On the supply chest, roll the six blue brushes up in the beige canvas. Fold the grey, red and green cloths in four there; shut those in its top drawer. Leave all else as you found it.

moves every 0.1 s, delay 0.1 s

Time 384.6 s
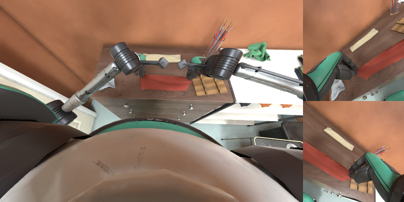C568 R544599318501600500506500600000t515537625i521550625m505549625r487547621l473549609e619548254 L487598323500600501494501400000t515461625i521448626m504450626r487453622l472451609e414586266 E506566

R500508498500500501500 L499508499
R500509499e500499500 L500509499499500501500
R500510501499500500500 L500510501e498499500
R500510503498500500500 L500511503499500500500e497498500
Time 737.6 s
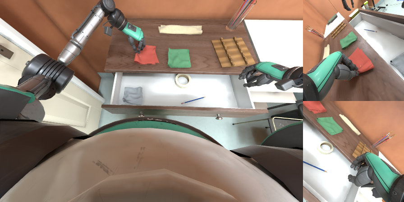C571 R605602306499600505481495598022t515528624i521565625m504565625r488566622l473568609e620492225 L478610362499600499400499504000t516463626i521449626m504448625r488453622l472451609e420566292 E506566

L504486499
L504484499
L504483499
L505482499501500499500
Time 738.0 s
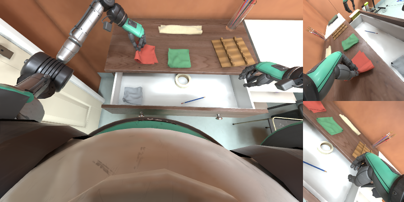C571 R605602306499600505481495598022t515528624i521565625m504565625r488566622l473568609e620492225 L480603362499600500400499504000t516463626i521449626m504448625r488453622l472451609e419565293 E506566

L505482499
L505482499
L506482499
L506483499
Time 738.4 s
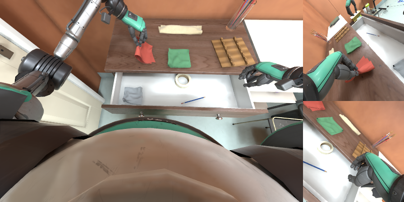C571 R605602306499600505481495598022t515528624i521565625m504565625r488566622l473568609e620492225 L482596361500600501400500504000t516463626i521449626m504448625r488453622l472451609e419564293 E506566

L506482499
L506482499
L506483499
L506483499
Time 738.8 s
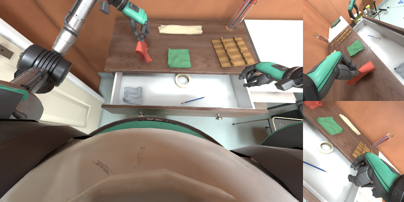C571 R605602306499600505481495598022t515528624i521565625m504565625r488566622l473568609e620492225 L485589361500600501400500504000t516463626i521449626m504448625r488453622l472451609e420561295 E506566

L506484499
L505485499
L504488499
L503491499
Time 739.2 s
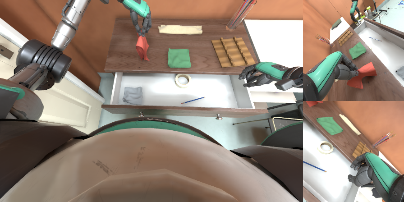C571 R605602306499600505481495598022t515528624i521565625m504565625r488566622l473568609e620492225 L487581361500600501400500504000t516463626i521449626m504448625r488453622l472451609e422559297 E506566

hold
hold
hold
hold
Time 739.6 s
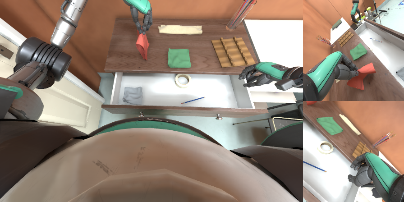C571 R605602306499600505481495598022t515528624i521565625m504565625r488566622l473568609e620492225 L488580360500600500400500504000t516463626i521449626m504448625r488453622l472451609e422558298 E506566

hold
hold
hold
hold
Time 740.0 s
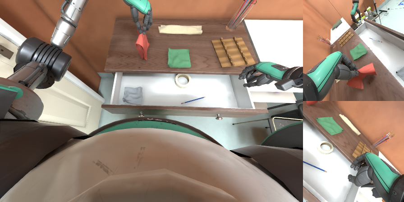C571 R605602306499600505481495598022t515528624i521565625m504565625r488566622l473568609e620492225 L488580360500600500400500504000t516463626i521449626m504448625r488453622l472451609e422558298 E506566

hold
hold
hold
hold
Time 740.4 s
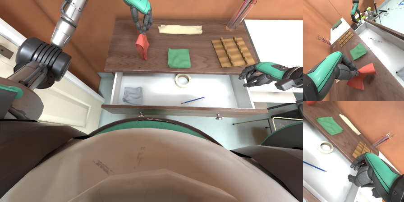C571 R605602306499600505481495598022t515528624i521565625m504565625r488566622l473568609e620492225 L488580360500600500400500504000t516463626i521449626m504448625r488453622l472451609e422558298 E506566

hold
hold
hold
hold
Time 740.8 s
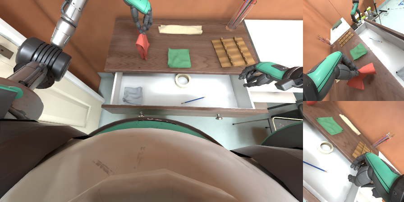C571 R605602306499600505481495598022t515528624i521565625m504565625r488566622l473568609e620492225 L488580360500600500400500504000t516463626i521449626m504448625r488453622l472451609e422558298 E506566

L499499494
L499498487
L498498482
L497498479
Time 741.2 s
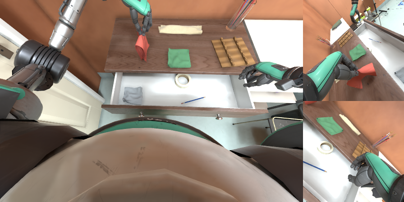C571 R605602306499600505481495598022t515528624i521565625m504565625r488566622l473568609e620492225 L488579357500600501400500504000t516463626i521449626m504448625r488453622l472451609e420559296 E506566

L497498476
L497498474499500500500
L496499473e483504488
L496500472
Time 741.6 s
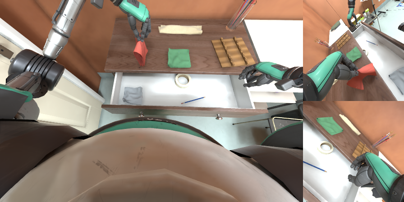C571 R605602306499600505481495598022t515528624i521565625m504565625r488566622l473568609e620492225 L486579346500600500400500504000t516463626i521449626m504448625r488453622l472451609e415563292 E506566

L497500472
L496499472499500501500
L496500471
L496502470
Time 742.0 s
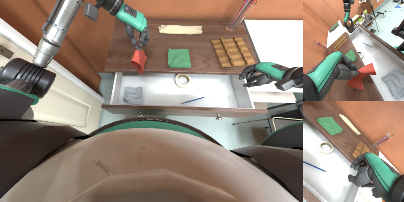C571 R605602306499600505481495598022t515528624i521565625m504565625r488566622l473568609e620492225 L485579334500600500400500503000t516463626i521449626m504448625r488453622l472451609e407564286 E506566

L495504469500500501500
L495506470
L496508474
L497510479499500501500
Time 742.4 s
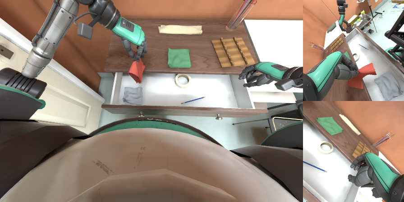C571 R605602306499600505481495598022t515528624i521565625m504565625r488566622l473568609e620492225 L483581321499600501400499504000t516463626i521449626m504448625r488453622l472451609e400566279 E506566

L498514485499500502500
L499518490500500503500
L500523492500500504500
L500528493500500504500
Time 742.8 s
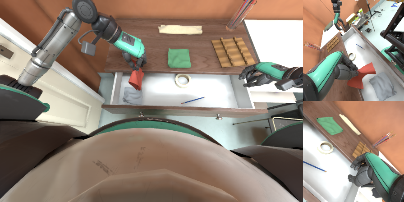C571 R605602306499600505481495598022t515528624i521565625m504565625r488566622l473568609e620492225 L482588315495600500400495503000t516463626i521449626m504448625r488453622l472451609e397567273 E506566

L500530495500500504500
L500531496500500504500
L501530498500500505500
L502528499501500506500
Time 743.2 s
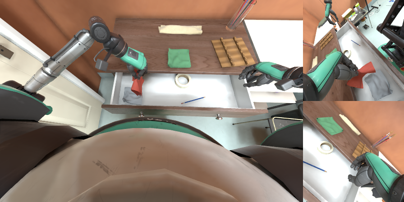C571 R605602306499600505481495598022t515528624i521565625m504565625r488566622l473568609e620492225 L482602313488599500401488503000t516463626i521449626m504448625r488453622l472451609e397569270 E506566

L504524500501500507500
L504522499500500507500
L504519500500500506500
L504517500501500505500
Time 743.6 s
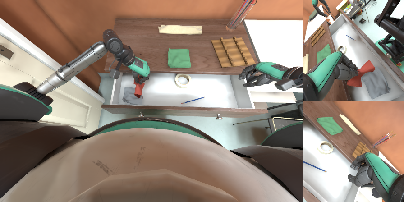C571 R605602306499600505481495598022t515528624i521565625m504565625r488566622l473568609e620492225 L483613313477597500403477503000t516463626i521449626m504448625r488453622l472451609e402573272 E506566

L503513500501500504500
L502510499
L501505499500500501500
hold
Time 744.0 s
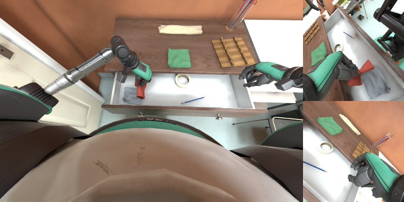C571 R605602306499600505481495598022t515528624i521565625m504565625r488566622l473568609e620492225 L484618313473596501404473503000t516463626i521449626m504448625r488453622l472451609e404574272 E506566

hold
hold
L500500500
hold
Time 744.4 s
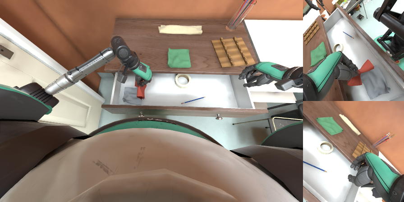C571 R605602306499600505481495598022t515528624i521565625m504565625r488566622l473568609e620492225 L484618313473596501404473503000t516463626i521449626m504448625r488453622l472451609e404574272 E506566

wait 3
L501503500500501501500
L502506500
L503508500500500502500
L504510500500500503500
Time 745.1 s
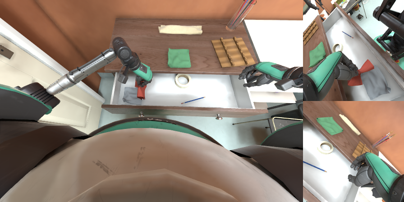C571 R605602306499600505481495598022t515528624i521565625m504565625r488566622l473568609e620492225 L484619313473596501404472504000t516463626i521449626m504448625r488453622l472451609e404575272 E506566

L505512500501500503500
L507513500501500502500
L508513500500500502500
L510512500500500502500
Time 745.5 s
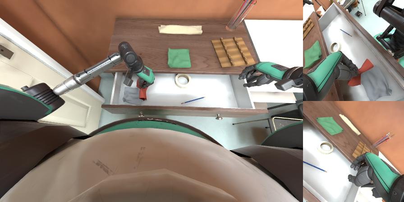C571 R605602306499600505481495598022t515528624i521565625m504565625r488566622l473568609e620492225 L486624313469595501405469504000t516463626i521449626m504448625r488453622l472451609e408577273 E506566

L511512499
L511511499
L511511499500500501500
L511511499
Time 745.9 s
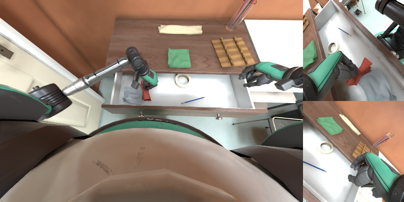C571 R605602306499600505481495598022t515528624i521565625m504565625r488566622l473568609e620492225 L491630313467594501406467504000t516462626i521449626m504448625r488453622l472451609e412579274 E506566

L511510500
L511511499
L512511499
L511511499501500499500
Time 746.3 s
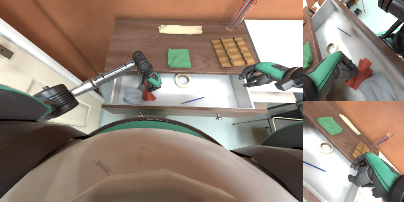C571 R605602306499600505481495598022t515528624i521565625m504565625r488566622l473568609e620492225 L496635312466594501406466504000t516462626i521449626m504448625r488453622l472451609e417581275 E506566

L511511499
L510511499500500499500
L510511500
L511511500500500498500
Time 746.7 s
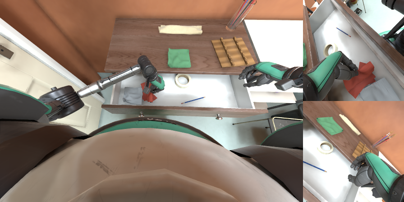C571 R605602306499600505481495598022t515528624i521565625m504565625r488566622l473568609e620492225 L501640312467594501406466504000t516462626i521449626m504448625r488453622l472451609e421583275 E506566

L511511499
L510511499500500498500
L511511499500500498500
L511511499500500497500
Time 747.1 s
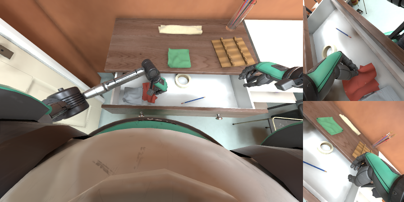C571 R605602306499600505481495598022t515528624i521565625m504565625r488566622l473568609e620492225 L505645312469595501405469504000t515462626i521449626m504448625r488453622l472451609e425585274 E506566

L510511499500500497500
L511510499500500497500
L510509499500500497500
L509507500500500497500
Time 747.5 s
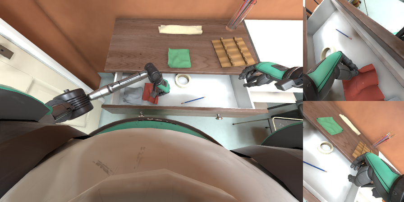C571 R605602306499600505481495598022t515528624i521565625m504565625r488566622l473568609e620492225 L510650312472596501404472504000t515462626i521449626m504448625r488453622l472451609e429586274 E506566

L508506500500500497500
L506506500500500497500
L505504500
L504503500500500498500
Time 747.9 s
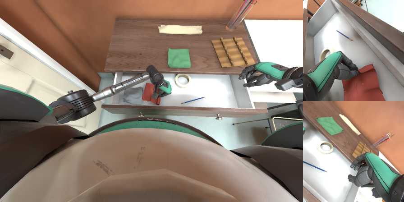C571 R605602306499600505481495598022t515528624i521565625m504565625r488566622l473568609e620492225 L514653312476597501403476504000t515462626i521449626m504449625r488453622l472451609e431587273 E506566

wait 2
L500500500
hold
L500499500
L498495500
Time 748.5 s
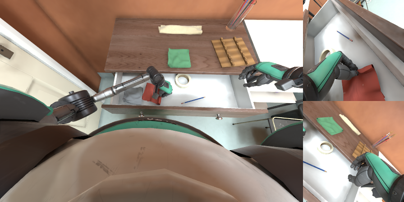C571 R605602306499600505481495598022t515528624i521565625m504565625r488566622l473568609e620492225 L515654312478598501403478504000t515462626i521449626m504449625r488453622l472451609e432588273 E506566

L496491500501500501500
L494487499
L492485499500500501500
L490483500
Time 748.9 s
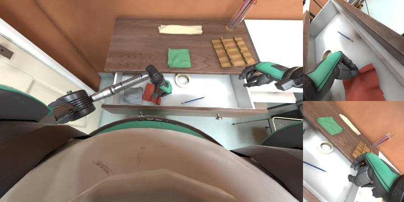C571 R605602306499600505481495598022t515528624i521565625m504565625r488566622l473568609e620492225 L514650312477597502403477504000t515462626i521449626m504449625r488453622l472451609e430587273 E506566

L489480500
L487479500
L487480500
L486480500
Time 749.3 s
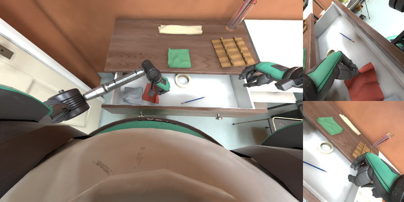C571 R605602306499600505481495598022t515528624i521565625m504565625r488566622l473568609e620492225 L509642311477597501403477504000t515462626i521449626m504449625r488453622l472451609e424585273 E506566

L486480501500500499500
L486480501
L486481500
L485481500499500499500
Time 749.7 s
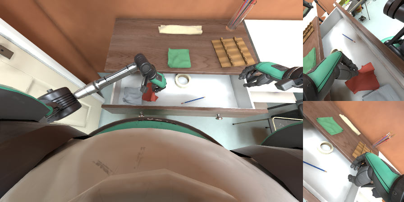C571 R605602306499600505481495598022t515528624i521565625m504565625r488566622l473568609e620492225 L503633312478598502403478504000t515462626i521449626m504449625r488453622l472451609e418583273 E506566

L485480500500500498500
L485480500500500498500
L484480500
L483481500499500498500
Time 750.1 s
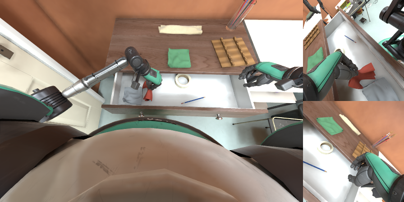C571 R605602306499600505481495598022t515528624i521565625m504565625r488566622l473568609e620492225 L496625312481598502402481504000t515462626i521449626m504449625r488453622l472451609e411580272 E506566

L483482500
L483485500500500498500
L482487501500500498500
L479490501499500498500
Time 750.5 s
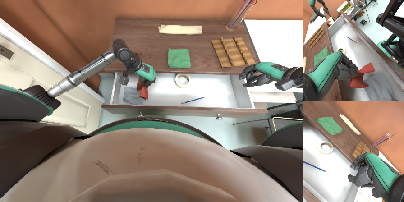C571 R605602306499600505481495598022t515528624i521565625m504565625r488566622l473568609e620492225 L489617312483599502401483504000t515462626i521449626m504449625r488453622l472451609e404576270 E506566

L478491501499500498500
L477493501500500498500
L476495501500500498500
L478498501
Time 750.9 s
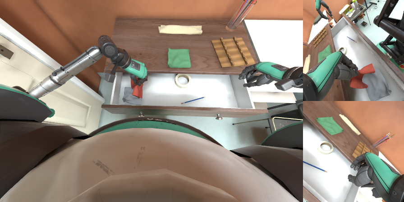C571 R605602306499600505481495598022t515528624i521565625m504565625r488566622l473568609e620492225 L480613312487599501401487504000t515462626i521449626m504449625r488453622l472451609e395571266 E506566

L481502500
L485505501
L487507501
L489506501
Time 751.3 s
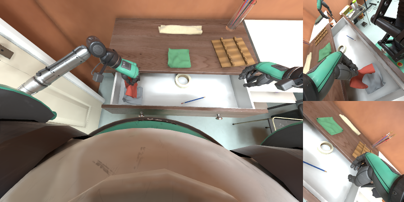C571 R605602306499600505481495598022t515528624i521565625m504565625r488566622l473568609e620492225 L472614312488599501401488504000t515462626i521449626m504449625r488453622l472451609e390566262 E506566

L492505500
L496503500
hold
L500500500
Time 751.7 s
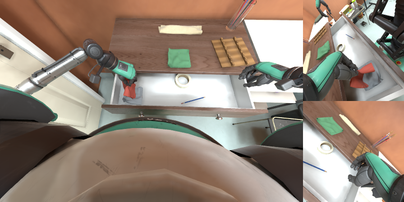C571 R605602306499600505481495598022t515528624i521565625m504565625r488566622l473568609e620492225 L468616312488599501401488504000t515462626i521449626m504449625r488453622l472451609e388565261 E506566

hold
hold
hold
hold
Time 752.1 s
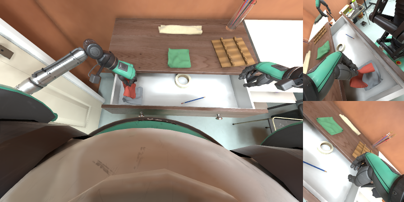C571 R605602306499600505481495598022t515528624i521565625m504565625r488566622l473568609e620492225 L468616312488599501401488504000t515462626i521449626m504449625r488453622l472451609e388565261 E506566

hold
hold
hold
hold
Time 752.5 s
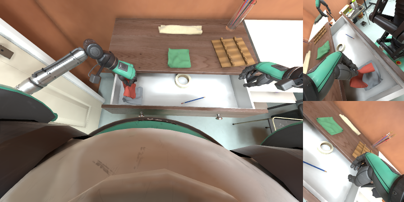C571 R605602306499600505481495598022t515528624i521565625m504565625r488566622l473568609e620492225 L468616312488599501401488504000t515462626i521449626m504449625r488453622l472451609e388565261 E506566

hold
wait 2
L502503500
L504507500500500501500
L506510500500500502500
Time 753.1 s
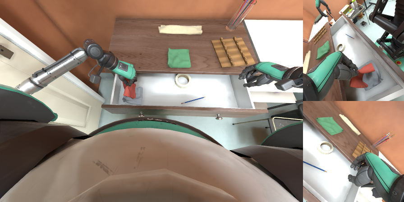C571 R605602306499600505481495598022t515528624i521565625m504565625r488566622l473568609e620492225 L468616312488599501401488504000t515462626i521449626m504449625r488453622l472451609e388565261 E506566

L509511499500500502500
L511510499500500503500
L513508500500500503500
L515507499500500503500
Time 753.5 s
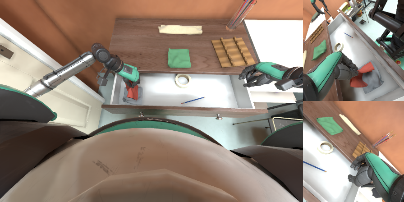C571 R605602306499600505481495598022t515528624i521565625m504565625r488566622l473568609e620492225 L472621312484599501401484504000t515462626i521449626m504449625r488453622l472451609e392569262 E506566

L516507499500500503500
L516507499500500503500
L516506499501500503500
L516506499501500503500
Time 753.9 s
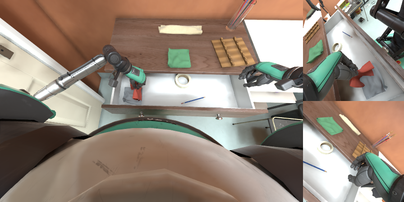C571 R605602306499600505481495598022t515528624i521565625m504565625r488566622l473568609e620492225 L478624312480598500402480504000t515462626i521449626m504449625r488453622l472451609e398574266 E506566

L516506499500500503500
L516506499500500502500
L515506500500500502500
L515507499500500502500
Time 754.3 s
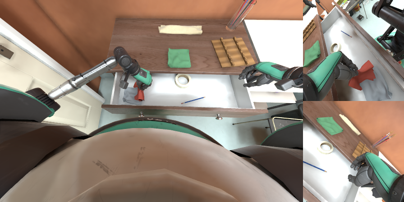C571 R605602306499600505481495598022t515528624i521565625m504565625r488566622l473568609e620492225 L485627312475597501403475504000t515462626i521449626m504449625r488453622l472451609e405577269 E506566

L515507499
L514508499501500501500
L513508499501500502500
L512508499
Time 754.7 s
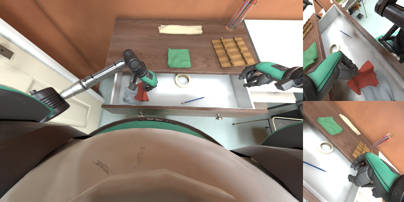C571 R605602306499600505481495598022t515528624i521565625m504565625r488566622l473568609e620492225 L492631312473596501404473504000t515462626i521449626m504449625r488453622l472451609e411580271 E506566

L511507499
L508505500500500500500
L505503499
L503502500
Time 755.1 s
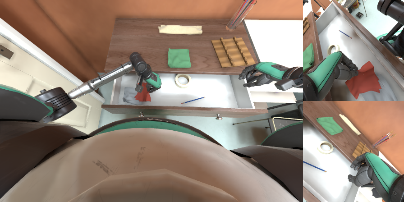C571 R605602306499600505481495598022t515528624i521565625m504565625r488566622l473568609e620492225 L496634311471596501404471504000t515462626i521449626m504449625r488453622l472451609e415582272 E506566

L501501500500500500500
hold
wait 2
L503502500
L506504499
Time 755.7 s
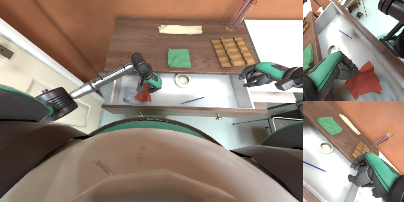C571 R605602306499600505481495598022t515528624i521565625m504565625r488566622l473568609e620492225 L497634311471596501404471504000t515462626i521449626m504449625r488453622l472451609e416582272 E506566

L509507499500500501500
L511509500
L512510500
L511510500
